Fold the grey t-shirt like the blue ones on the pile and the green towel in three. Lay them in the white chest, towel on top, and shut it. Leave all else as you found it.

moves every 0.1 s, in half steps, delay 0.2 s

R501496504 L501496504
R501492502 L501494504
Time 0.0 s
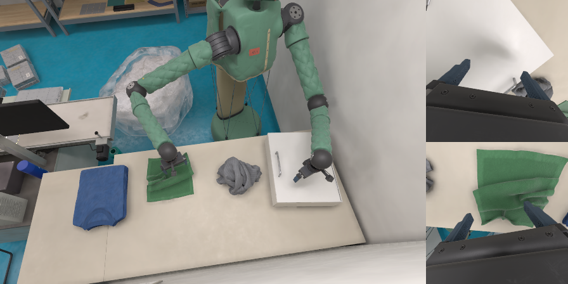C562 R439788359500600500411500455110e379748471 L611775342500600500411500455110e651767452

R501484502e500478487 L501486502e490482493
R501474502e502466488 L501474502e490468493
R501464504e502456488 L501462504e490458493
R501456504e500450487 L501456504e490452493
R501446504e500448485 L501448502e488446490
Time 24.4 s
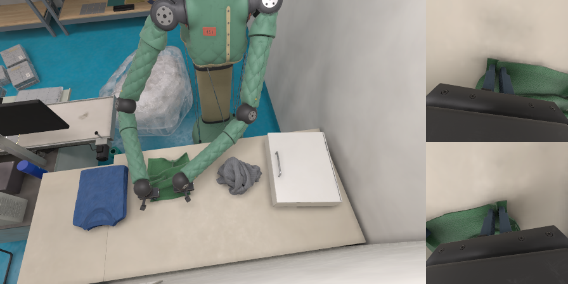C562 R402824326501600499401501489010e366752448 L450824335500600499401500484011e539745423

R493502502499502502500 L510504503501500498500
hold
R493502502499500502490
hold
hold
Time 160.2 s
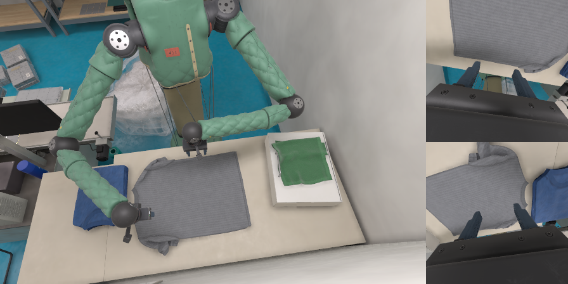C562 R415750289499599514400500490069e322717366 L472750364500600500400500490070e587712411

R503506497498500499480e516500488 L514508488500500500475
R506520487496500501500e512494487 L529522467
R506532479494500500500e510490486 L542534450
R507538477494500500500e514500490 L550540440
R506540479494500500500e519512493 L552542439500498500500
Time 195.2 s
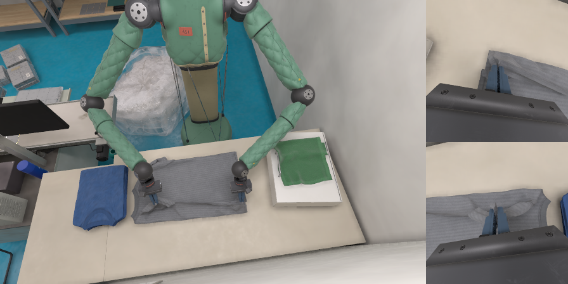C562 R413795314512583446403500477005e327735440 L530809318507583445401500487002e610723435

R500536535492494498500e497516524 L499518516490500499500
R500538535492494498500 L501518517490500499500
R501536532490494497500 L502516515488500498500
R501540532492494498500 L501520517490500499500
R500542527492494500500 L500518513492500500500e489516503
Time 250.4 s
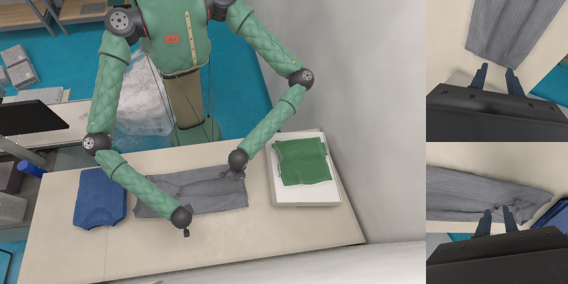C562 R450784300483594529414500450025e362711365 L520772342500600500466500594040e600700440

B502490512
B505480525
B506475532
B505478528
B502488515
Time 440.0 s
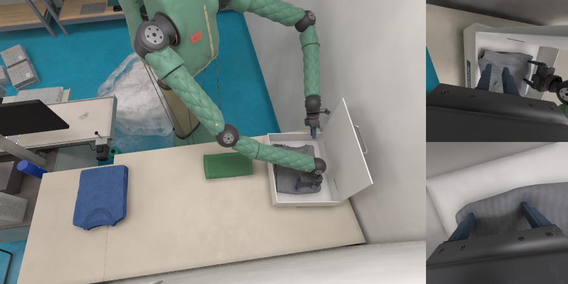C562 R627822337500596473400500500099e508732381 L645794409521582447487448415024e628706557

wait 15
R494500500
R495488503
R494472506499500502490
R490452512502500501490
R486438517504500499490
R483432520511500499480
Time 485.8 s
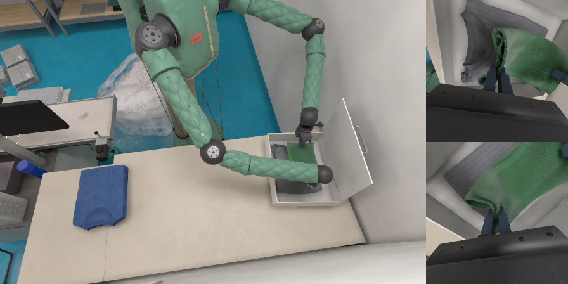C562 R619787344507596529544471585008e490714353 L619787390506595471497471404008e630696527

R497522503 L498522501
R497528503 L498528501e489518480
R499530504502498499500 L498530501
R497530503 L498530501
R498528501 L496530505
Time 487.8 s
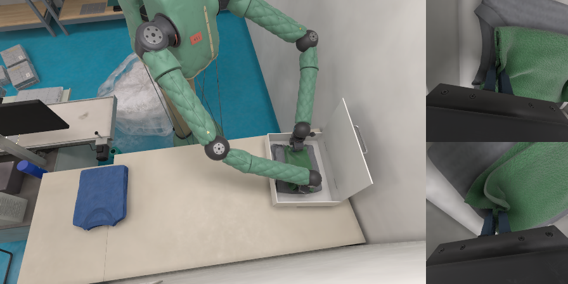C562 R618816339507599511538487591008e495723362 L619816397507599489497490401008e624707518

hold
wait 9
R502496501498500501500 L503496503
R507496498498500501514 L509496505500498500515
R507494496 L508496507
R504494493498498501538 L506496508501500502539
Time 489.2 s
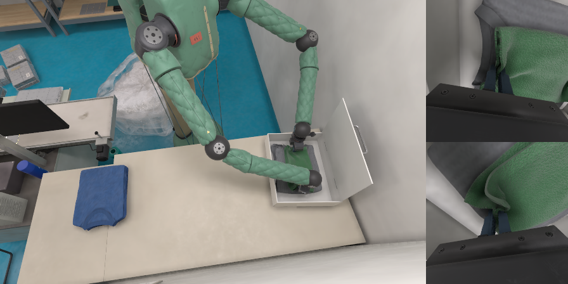C562 R619816339507599511539487591008e496722362 L620816397507599489497490401008e624707518

R501492490e543480524 L501492511
R497490489498500499500e539478516 L498492512e499498491
R496488486e538482520 L498492514501500498500
R495490488498500499500e539484522 L498490514502500499500
R495492488e542476519 L497492516
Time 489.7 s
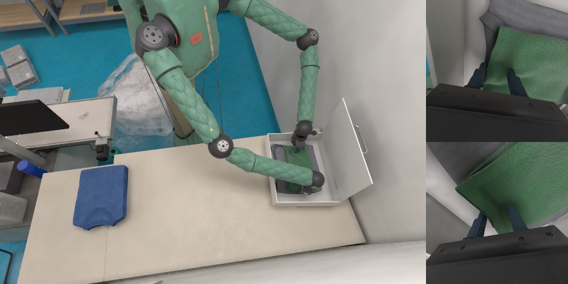C562 R620815336506599510538489592046e499719362 L622815399506599490498490401047e625706520

R497492489498502499500e545470516 L500494515
R499490491e542482521 L500496508
hold
hold
hold
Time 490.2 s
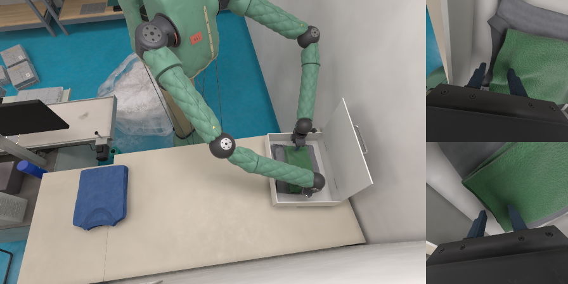C562 R620814333507599508539490592046e501712359 L622814403506599491498491400047e626705523

R497488503 L498488501
R497480503 L497480503
R498470501 L497470503
R498466499 L497466503
R498462499500498500500 L499464502502500499500
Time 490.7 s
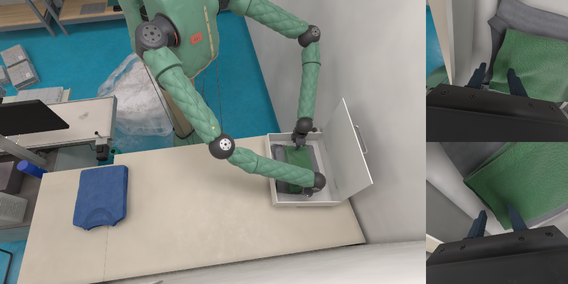C562 R620812333507599508539490592046e500711358 L621812403506599491498491400047e626704523

R496464499 L497466503
R496468499 L497470503
R498476499 L498478501
R498486501 L498486501
hold
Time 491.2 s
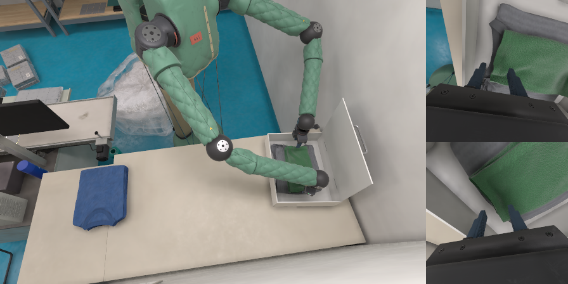C562 R620803333507599508538490592046e497708355 L621803403507599492498492400047e628700525

hold
hold
R491474501 L498480499
R485450502e502482492 L496464499e499488489
R478426497e491470481 L497448497498500499500e503480490
R471414498501500498514e484470478 L497440497e505480491
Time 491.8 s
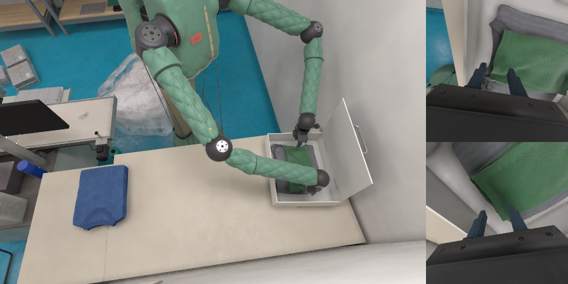C562 R620801333506599508538490592046e496707353 L621801403507599492498492400047e628699525

R458418500500504500500e473472473 L499440498e503480490
R449432503502510501500 L498454499e501488490
R434452505501520502500 L498472499e498500487
R419470505499528504500 L498482499e496502484
R410484506499532504500 Le496504486
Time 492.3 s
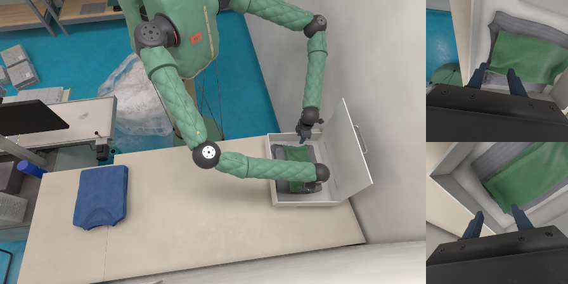C562 R611781333508599508541490591060e482697341 L621788402507599491498491400047e631692527

R403488508501534504500
R403490510501534504500 L499498502
R405490511498534506500
R403492510498534506500
R407490509499532504500e439496488
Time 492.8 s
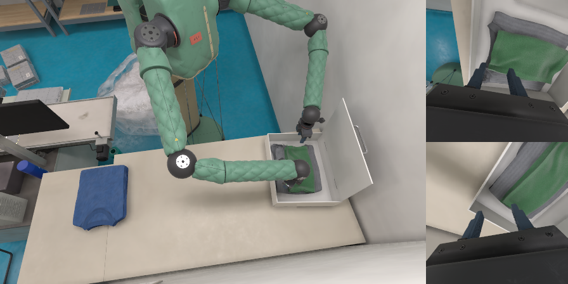C562 R587777334506600505566492575060e458694331 L621786402507599491498491400047e631691527

R407490509501532504500e436492489
R407490511501532504500
R405492511498534506500
R405492511498534506510
R404492512499534504500
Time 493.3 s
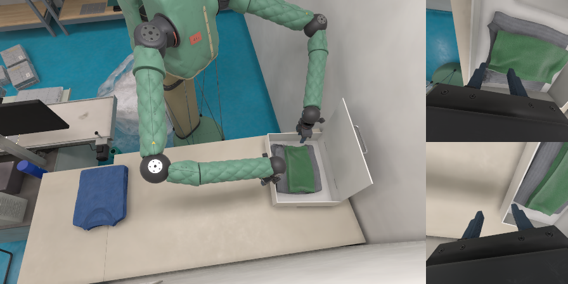C562 R560775335504600502587496550060e434691327 L621786402507599491498491400047e631691527

R409494512499532504500
R410498512501532502500
R412500515502532501500e436490505
R411502517500532500500e435488507
R411504517499534502500e436490510
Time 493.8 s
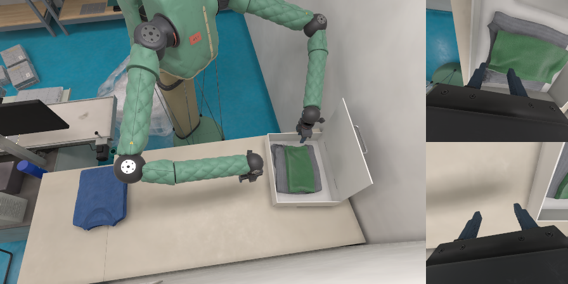C562 R534774337501600500598499520070e411688326 L621786402507599491498491400047e631691527

R414504515501534502500
R414504515502532501500
R409506516500534500500
R412502515500534500500
R409504516500534500500
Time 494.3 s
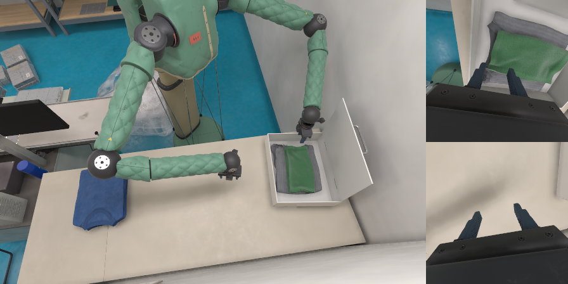C562 R510776341501600500599499488070e388683330 L621786402507599491498491400047e631691527

R412504515500532500500
R414504515502532501500
R416504516501532502500
R429502514499528502500
R446502511500520500500
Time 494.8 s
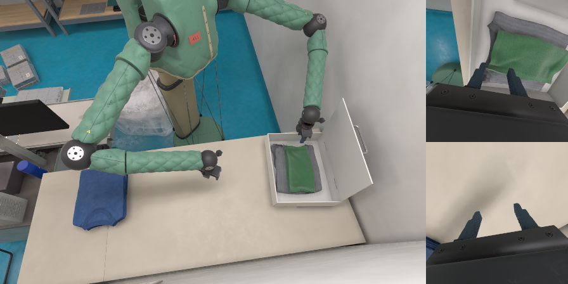C562 R485777344501600500590499457070e367676337 L621786402507599491498491400047e631691527

R470500508500510500500
hold
hold
hold
hold
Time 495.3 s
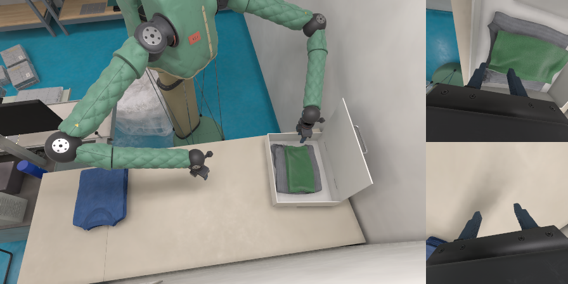C562 R473778346501600500582499443070e358671341 L621786402507599491498491400047e631691527

hold
L498496506
R501496504 L500496506
R501496504
hold
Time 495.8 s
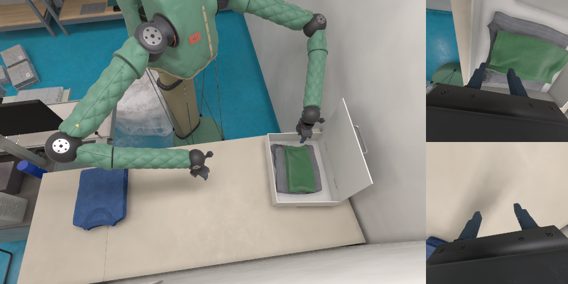C562 R473778346500600500583500444070e358671341 L621786402507599491498491400047e631691527

hold
L499480498500508500480
L498462493501518498500
L498444487502526494500
R499496504 L498436485502530494500e502464471
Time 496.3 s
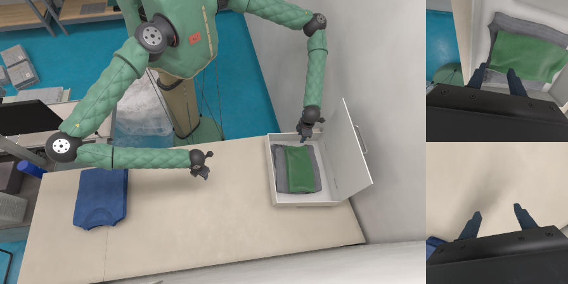C562 R474778346500600500583500444070e358671341 L621784402507599491495492400047e631690527

L498426480502534494500
L497428482502536492500
L497430482502534492500
L500426481502534492500e500462473
L499430483504534495500e499460470
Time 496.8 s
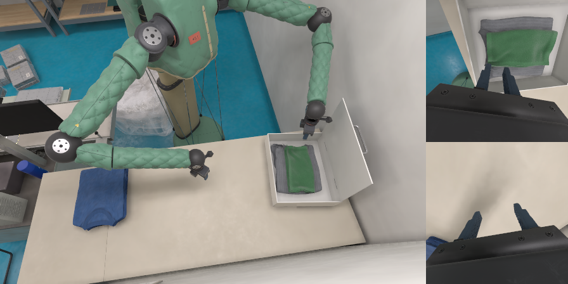C562 R474778346500600500583500444070e358671341 L621768397510599491467494406027e633680524

L499430483504534495500e497460468
L500432481502534492500
L504430480502534492500
L508432480504534493500
L513432479506534494500
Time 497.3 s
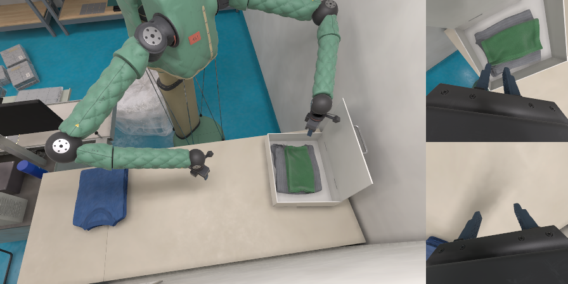C562 R474778346500600500583500444070e358671341 L621749391513599489437500422027e634668520

L517434478506532494500e491468462
L520434477504532493500e491462462
Re511502493 L518432476504534493500
L518434476506534494500
L518432476507534492500
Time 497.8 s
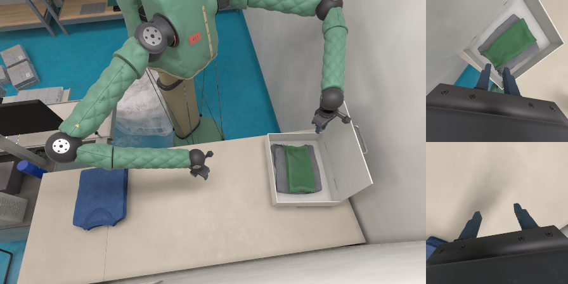C562 R474778346500600500583500444070e358672341 L625731384516598490416508446027e633657514

L518436476507534492500
L519434479504534493500
L520434477504534493500
L524442478507532492500
L534450479507530492500e484480464
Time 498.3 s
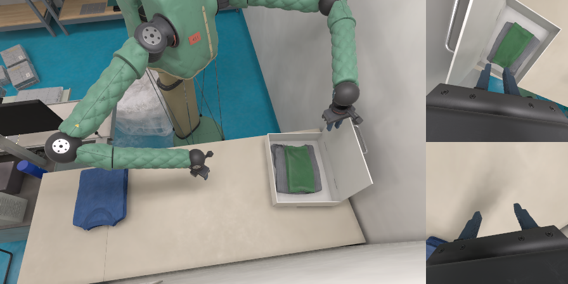C562 R474778346500600500583500444070e358671340 L630713376519598490404517477027e631647509

L551468484504520495500e487490469
L567484485501510498500e487502467
L583502488
L591512490
L580514493
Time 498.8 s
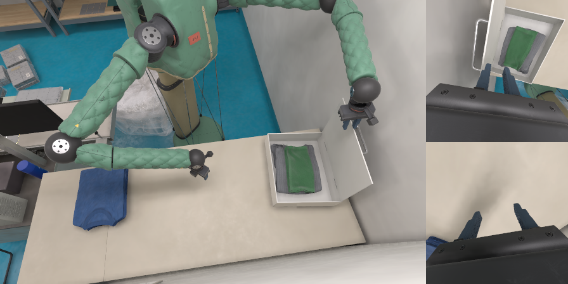C562 R474778346500600500583500444070e358671340 L642703370522597489402522500027e629642504

L557510497
L527502500
hold
L499494504
hold
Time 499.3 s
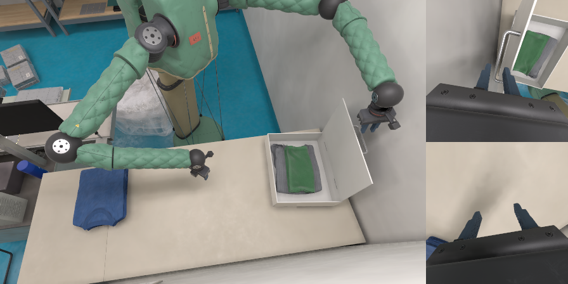C562 R474778346500600500583500444070e358671341 L660706368522597489402522500027e628646500

hold
hold
L501500502
L501500502
hold
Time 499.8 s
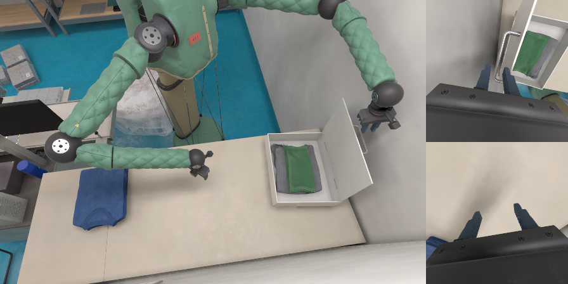C562 R474778346500600500583500444070e358671341 L660706368522597489402522500027e628646500

hold
L499506504
L501516502
L504528501e488520469
L504534499e488522471
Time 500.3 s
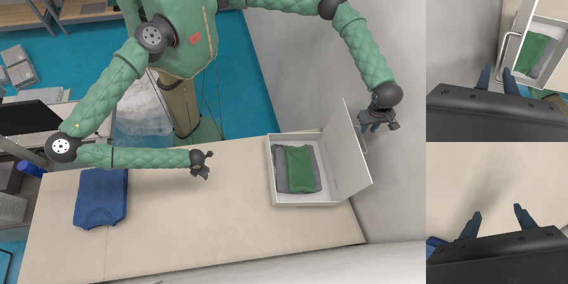C562 R474778346500600500583500444070e358671341 L661708367522597489402522500027e628647500

L502538499e488528471
L504538499
L506536500
L506534500
L504528501
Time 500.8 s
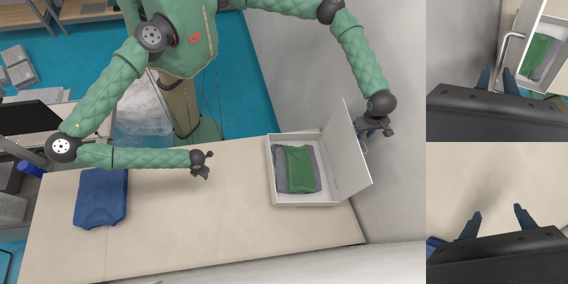C562 R474778346500600500583500444070e358670340 L662718366522597489402522500027e627651498

L504518501
L501508502
hold
hold
hold
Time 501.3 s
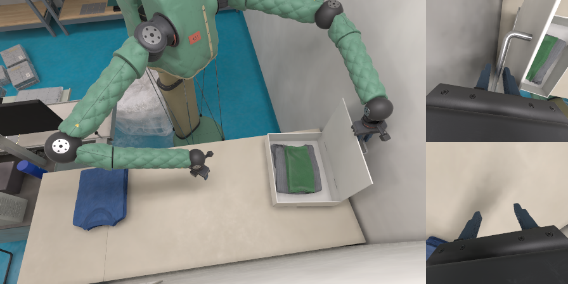C562 R474778346500600500583500444070e358670340 L663724365522597489402522500027e627656497

hold
hold
L499496504
hold
hold
L499496504500500500481
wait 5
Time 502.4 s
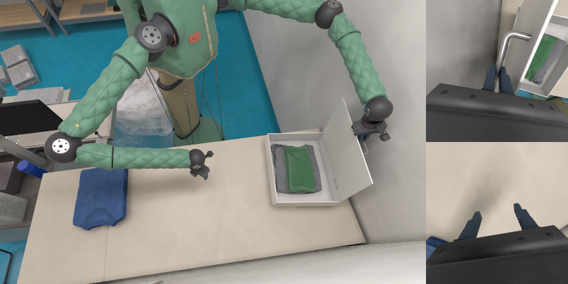C562 R474778346500600500583500444070e358670340 L663724365522597489402522500010e627655497

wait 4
L486498504499498498500
L474500504499498496500
Re512510493 L461502505499498496500e491500481
L451504504499498496500
L446506504500498494500
L447508503500498494500
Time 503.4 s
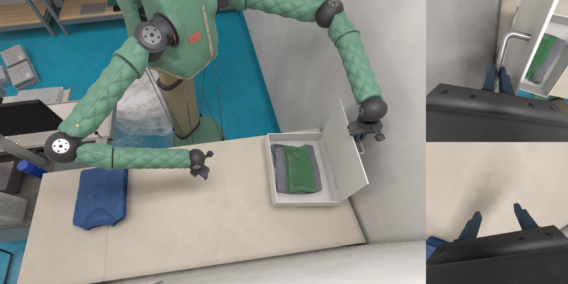C562 R474778346500600500583500444070e358670340 L658724365525596489403525500010e627654497

L449510503499498496500
L447512503499498498500
L447514503499498498500
L447514503497498497500e490506478
L447516503497498497500e490508478
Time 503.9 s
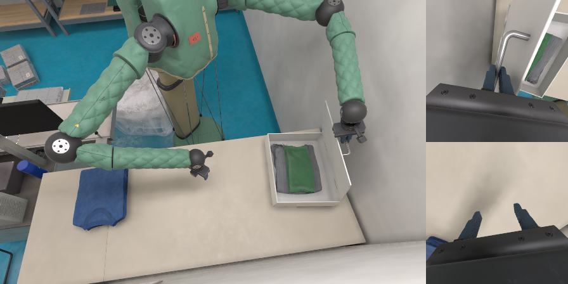C562 R474778346500600500583500444070e358670340 L644727365530595490405530500010e627653497

L449518503499498496500
L451520502
L451522502499498498500
L454522500497498497500
L454524500497498497500
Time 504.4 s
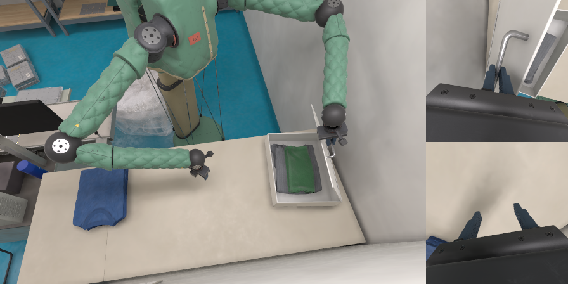C562 R474778346500600500583500444070e358670340 L630732366533594490406534500010e626653495

L454526500497500495500
L456526501
L458528502497498495500e485516473
L458530502e484516470
L458532500499498496500
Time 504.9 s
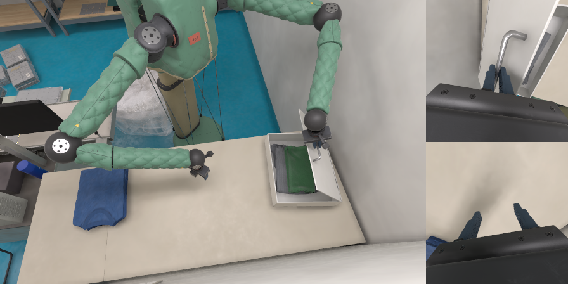C562 R474778346500600500583500444070e358670340 L618739366537592490407537501010e624657492

L460530500497498495500
L463532499497498495500
L465534500
L465536500497500495500
L466534500495500494500
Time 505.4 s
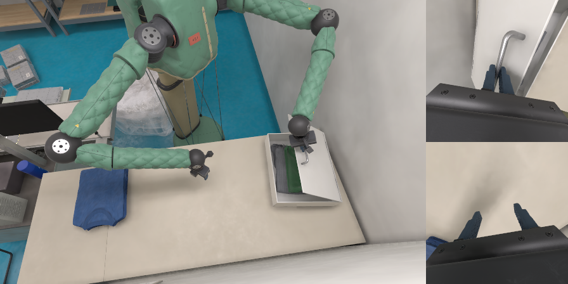C562 R474778346500600500583500444070e358671340 L607749366542590491409542500010e621660486

L468538501497498495500e478526468
Re509508497 L471538499498498493500
L473538500497498491500
L473540500496500493500
L475540499498500493500
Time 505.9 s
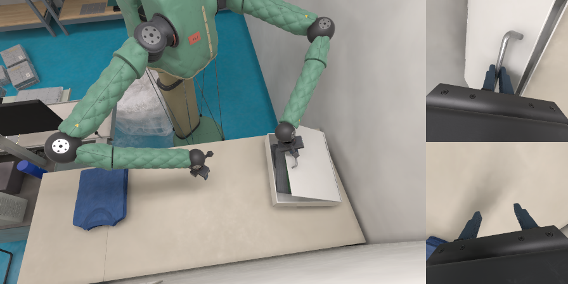C562 R474778346501600500583500444070e358670340 L598760365547588490412547500010e618666480

L477542499498498493500
L479542500498498493500e472534468
L479542500498500493500e472530468
L481544500496500493500e473532471
L484544499496498493500
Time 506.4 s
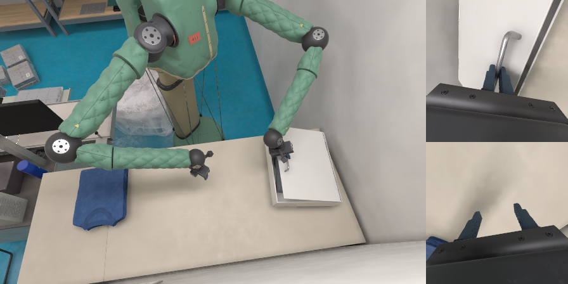C562 R474778346500600500583500444070e358671340 L592773365553584491415553501010e613673474

L487534500498498493500
L490524499
L494510500
L496498499496500499500
hold
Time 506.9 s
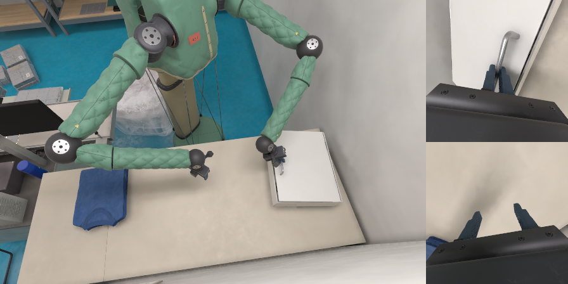C562 R474778346500600500583500444070e358671340 L588785365559581491419559500010e608680470

hold
hold
L496496501
L494500500
L492502500
L491502501
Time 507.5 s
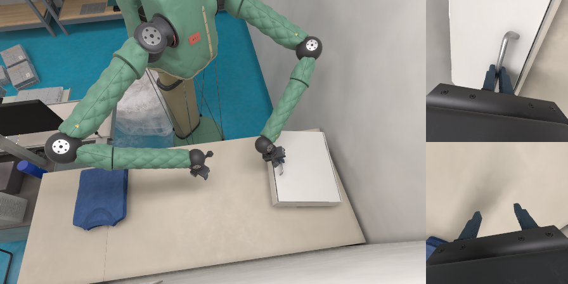C562 R474778346500600500583500444070e358671340 L588786365559580490420559500010e608681470

L491502501496500499500
L499494504500500500500
hold
hold
hold
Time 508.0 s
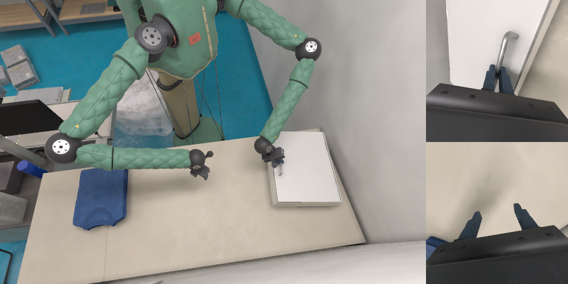C562 R474778346500600500583500444070e358671340 L588787365559580490420560501010e608682469

hold
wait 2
L497498503498500499500
L495502503
L495504503497500497500
L494504505
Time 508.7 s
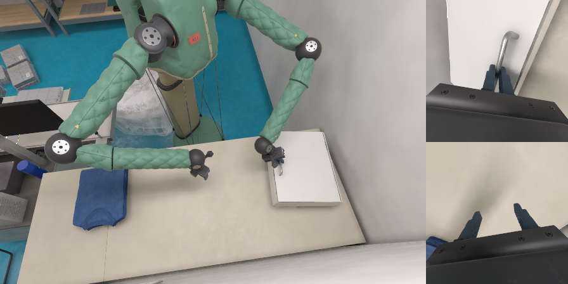C562 R474778346500600500583500444070e358671340 L588787365559580490420560501010e608682470

L494504505
L494504505498498499500
L494504505
L494504505
L494504505
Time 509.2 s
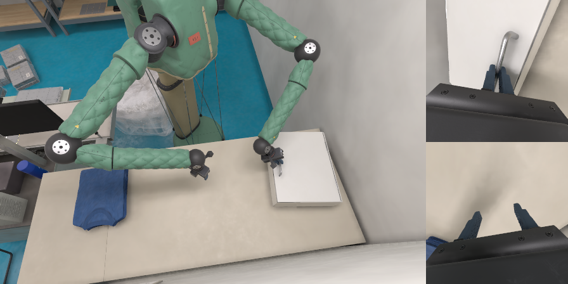C562 R474778346500600500583500444070e358671340 L587790365561579489421561500010e607684469

L494506505
hold
hold
hold
L499496504500500500500
